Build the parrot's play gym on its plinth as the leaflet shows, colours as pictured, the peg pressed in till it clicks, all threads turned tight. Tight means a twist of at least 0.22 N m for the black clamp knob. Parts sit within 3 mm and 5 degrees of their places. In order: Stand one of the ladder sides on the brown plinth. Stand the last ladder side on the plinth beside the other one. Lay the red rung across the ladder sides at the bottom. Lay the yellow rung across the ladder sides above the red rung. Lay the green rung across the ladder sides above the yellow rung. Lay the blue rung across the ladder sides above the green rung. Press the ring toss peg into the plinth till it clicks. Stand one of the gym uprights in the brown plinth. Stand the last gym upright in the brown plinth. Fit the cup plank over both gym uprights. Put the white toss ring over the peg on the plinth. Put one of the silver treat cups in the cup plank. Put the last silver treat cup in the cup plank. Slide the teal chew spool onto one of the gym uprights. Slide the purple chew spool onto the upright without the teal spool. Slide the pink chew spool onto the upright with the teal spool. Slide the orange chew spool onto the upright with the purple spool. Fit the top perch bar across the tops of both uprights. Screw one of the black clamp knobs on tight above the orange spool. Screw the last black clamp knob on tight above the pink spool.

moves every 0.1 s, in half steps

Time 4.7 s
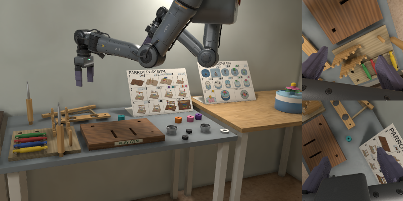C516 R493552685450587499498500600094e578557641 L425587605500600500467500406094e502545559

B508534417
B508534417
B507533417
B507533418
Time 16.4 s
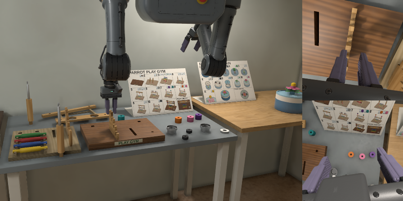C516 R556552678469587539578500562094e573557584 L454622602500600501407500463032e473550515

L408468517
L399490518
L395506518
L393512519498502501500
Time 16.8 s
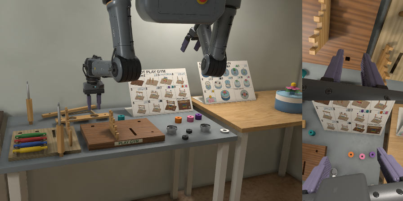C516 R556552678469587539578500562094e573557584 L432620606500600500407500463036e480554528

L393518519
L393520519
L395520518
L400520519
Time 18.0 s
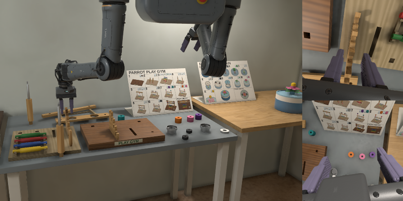C516 R556552678469587539578500562094e573557584 L399629612500600500406500465036e462558550

L501546502
L501556502
L500552500
L503538501
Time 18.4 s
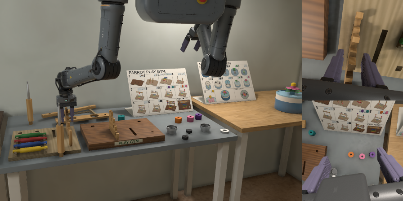C516 R556552678469587539578500562094e573557584 L399640612500600499406500465036e458558551

L501518502
L500504500
hold
L500500500503500501464
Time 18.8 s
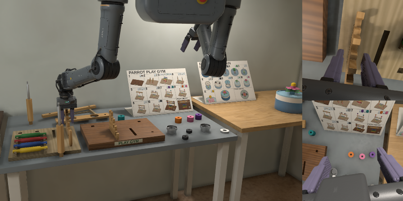C516 R556552678469587539578500562094e573557584 L399642613500600500406500465036e457557551

hold
L500500500500500500500
L500500500
hold
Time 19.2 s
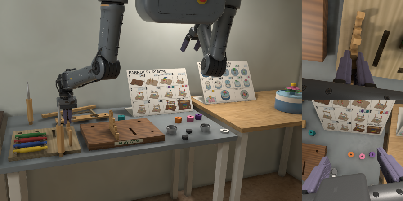C516 R556552678469587539578500562094e573557584 L399642613500600501406500465012e458557551

hold
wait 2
L500480500
L504460499
L531448499
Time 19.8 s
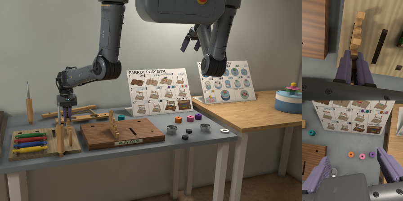C516 R556552678469587539578500562094e573557584 L399637613500600501406500465012e460558550

L559444500
L580444498
L589444497
L593446499
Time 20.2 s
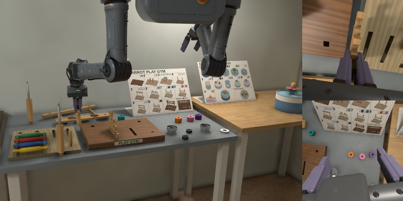C516 R556552678469587539578500562094e573557584 L415625612499600501406500465012e471557542

L593446499
L593446499
L593446497
L592446498499498498500
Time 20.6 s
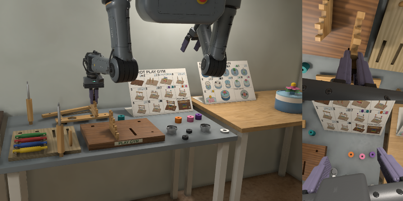C516 R556552678469587539578500562094e573557584 L436613612499600501406500465012e478555531

L593446499
L595452500
L597464499
L590502499
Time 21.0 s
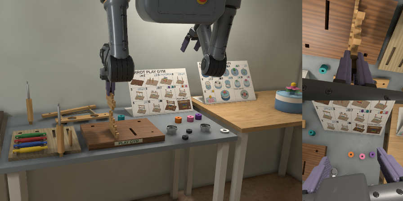C516 R556552678469587539578500562094e573557584 L457602611499600500407500464012e474553523

L583542499502500499500
L574572497
L564586499
L558590501500498500500
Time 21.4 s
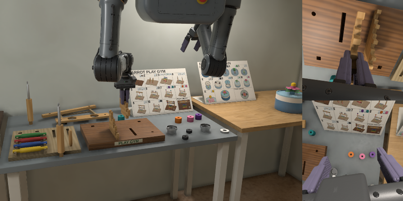C516 R556552678469587539578500562094e573557584 L473616611500600501407500464012e464553521

L555588500
L537572498
L521552499
L509528499
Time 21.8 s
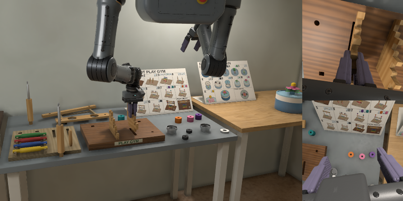C516 R556552678469587539578500562094e573557584 L481630611499600500407500463012e458554526

L503508501
hold
hold
L500508500
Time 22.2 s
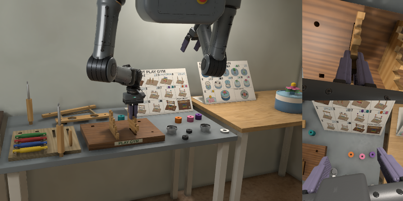C516 R556552678469587539578500562094e573557584 L482632611500600501407500463012e458554526

L500516500
L501522502
L501524502
L498528501
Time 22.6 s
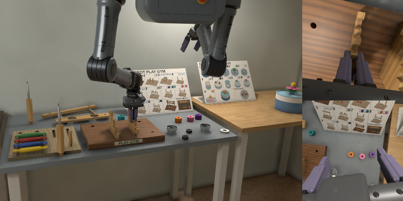C516 R556552678469587539578500562094e573557584 L482638611500600500407500463012e458555528

L500524500
L500514500
hold
hold
L500502500500500500512
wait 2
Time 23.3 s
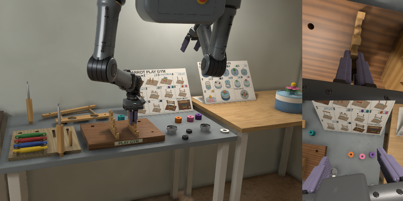C516 R556552678469587539578500562094e573557584 L482640611500600501407500463012e458555528

hold
hold
hold
L500490500
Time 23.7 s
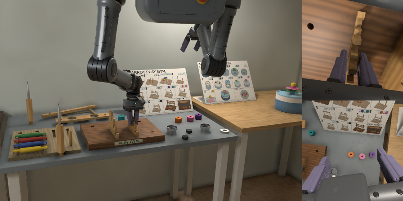C516 R556552678469587539578500562094e573557584 L482640611500600501407500463024e458555528

L500470500
L500448500
L500428500
L485432488500506500518
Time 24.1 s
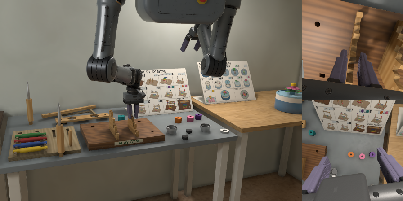C516 R556552678469587539578500562094e573557584 L482632611500600501407500463024e458554525

L460458471500518500500
L436488453498528501500
L422506446498534501500
L415514446500536500500
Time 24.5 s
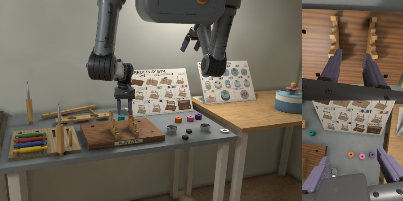C516 R556552678469587539578500562094e573557584 L472624603500600501402500478042e462550514

L410516449500534500500
L409516456500534500500e532494486
L411516465500534500500e521502503
L412514471498536501500e511506514
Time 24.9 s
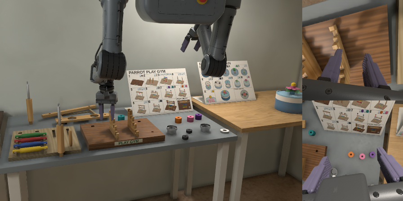C516 R556552678469587539578500562094e573557584 L450628592500600501400500508042e469548510

L415514476498536501500
L412516479500536500500
L405516478500538500500
L400514479498538501500
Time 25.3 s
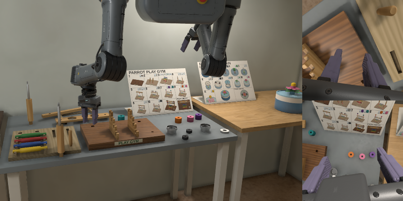C516 R556552678469587539578500562094e573557584 L430632587501600501407500536042e466551515

L400514482498536501500
L400516482500536500500
L399516480500536500500
L399514480500536500500
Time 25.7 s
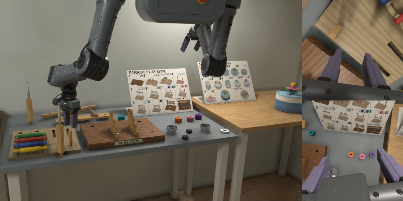C516 R556552678469587539578500562094e573557584 L411635583500600500419500558042e449550518

L401514481500538500500
L401516481501538502500
L399516480501536502500
L400514479500536500500e428474525
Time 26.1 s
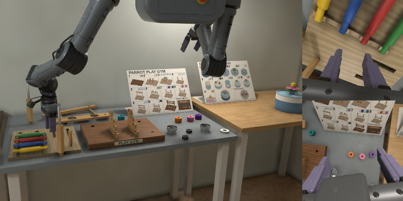C516 R556552678469587539578500562094e573557584 L386639578500600500442500581042e430544521

L400514482500536500500e432474535
L415514484500532500500
L436508487499524503500
L464504492499514503500
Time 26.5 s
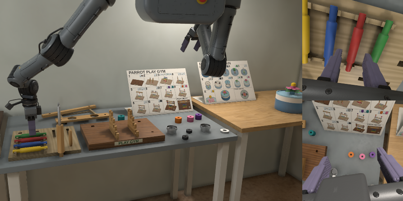C516 R555552678469587539578500562094e573557584 L367642575500600500462500593042e417539528

hold
L497500499
L499500498500500500500
L500500500
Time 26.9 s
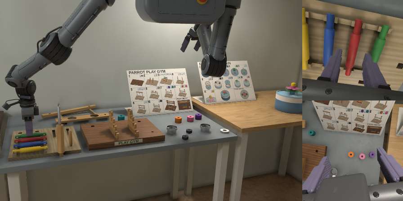C516 R556552678469587539578500562094e573557584 L365642574500600500465500594042e415538529

L501512502
L503530501
L503542501
L503544501
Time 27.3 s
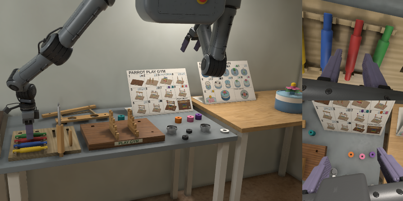C516 R556552678469587539578500562094e573557584 L366647575500600500465500594042e415539532

L501534502
L500516500
hold
L500500500500502500500
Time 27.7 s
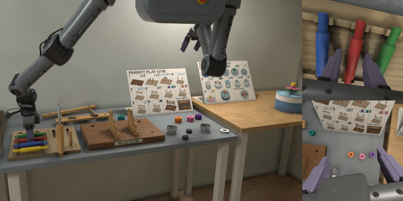C516 R556552678469587539578500562094e573557584 L366652575500600500465500594042e415540536

L500500500500502500460
L500500500500500500460
L500498500500500500460
hold
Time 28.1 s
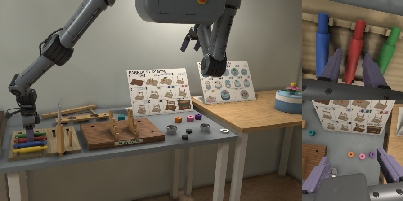C516 R556552678469587539578500562094e573557584 L366652575500600500465500594036e415540536

L500500500500500500464
hold
hold
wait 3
L502482499
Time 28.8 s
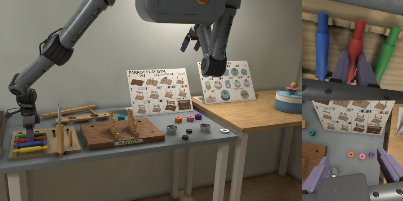C516 R556552678469587539578500562094e573557584 L366652575500600500465500594019e415540536

L507464500
L534458504
L567462511e541510445
L591468515e552516447
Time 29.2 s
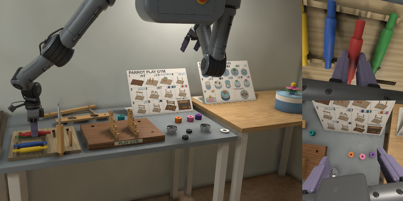C516 R555552678469587539578500562094e573557584 L373643576500600500466500594019e420540526

L598472515500498500500e553514453
L598472515e550514460
L599472517e550512467
L602474517e550512474
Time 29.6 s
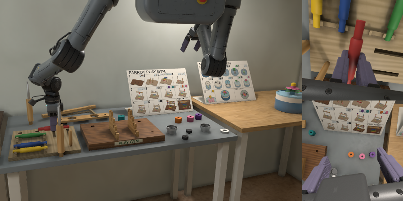C516 R556552678469587539578500562094e573557584 L392638579499600500465500594019e431543516

L602474517e549512480
L601472516e548512483
L599472517e551512486
L599474517
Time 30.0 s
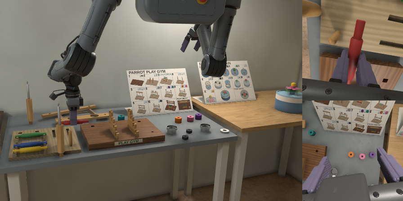C516 R556552678469587539578500562094e573557584 L415631582499600500465500594019e443545511

L601476516499498498500
L601480516
L602486517
L602496517
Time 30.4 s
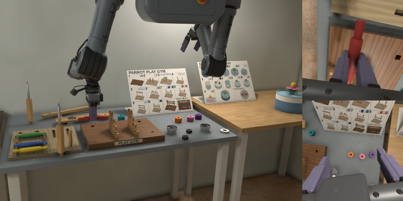C516 R556552678469587539578500562094e573557584 L440626586500600500464500593019e453547510

L602506517
L599520517502500499500
L596532516
L591542512
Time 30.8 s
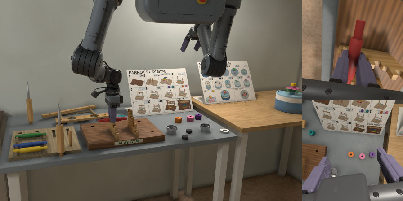C516 R556552678469587539578500562094e573557584 L462630590500600500464500593019e447546510

L584548512
L559544510
L532534505
L513518501
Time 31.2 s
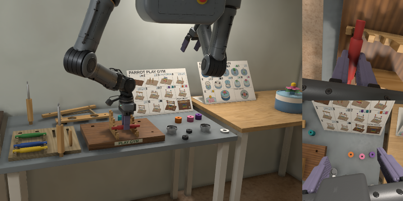C516 R556552678469587539578500562094e573557584 L476639592500600500464500593019e440548518

hold
L500500500
hold
L501502502
L501512502
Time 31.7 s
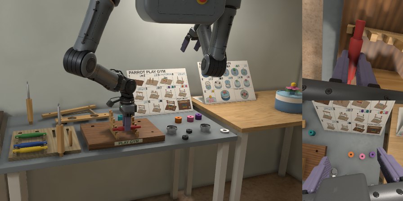C516 R556552678469587539578500562094e573557584 L476640592500600500464500593019e440548519

L503522501
L500528500
L500530500
L500518500
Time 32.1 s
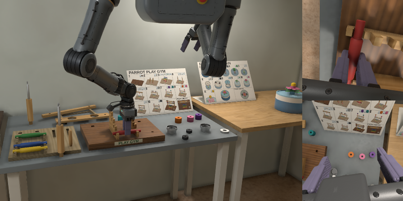C516 R556552678469587539578500562094e573557584 L477646592500600500464500593019e439549522

hold
hold
L500504500500500500514
hold
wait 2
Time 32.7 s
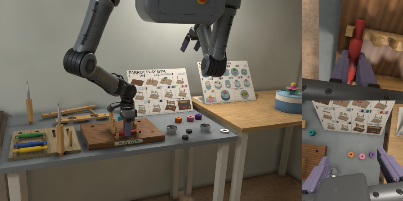C516 R556552678469587539578500562094e573557584 L477646592500600500463500593021e439549522

hold
hold
L500488500
L500468500
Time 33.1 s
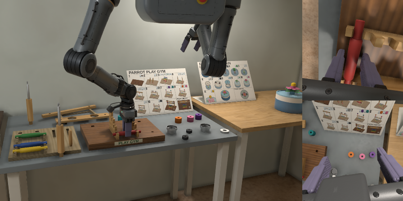C516 R556552678469587539578500562094e573557584 L477646592500600500463500593033e439549522

L494452513500500500509
L485442539
L475440564
L466446580
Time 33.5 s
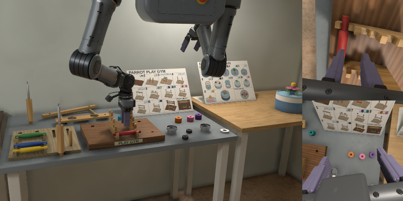C516 R556552678469587539578500562094e573557584 L473634600500600501463500593033e447550520

L461452587
L458454589
L449456579
L431460562
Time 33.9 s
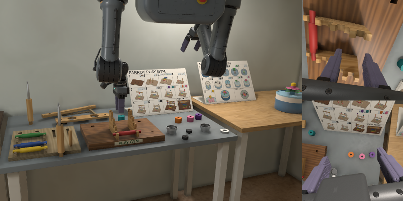C516 R556552678469587539578500562094e573557584 L464623618501600501463500593042e466556534

L416474528
L407490489
L408506455
L417516435
